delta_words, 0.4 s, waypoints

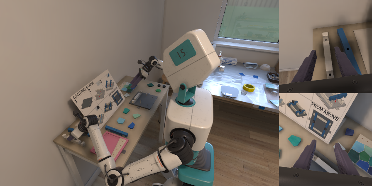R -61 683 1109, -63 77 -6, -9 0 100, 50. L -416 778 667, -62 73 26, 39 0 92, 50. Base. Camera 844, 0 57 82, 100 0 0

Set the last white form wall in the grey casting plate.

R right 0 L left 7 down 37 away 7 tipleft 1 close 8
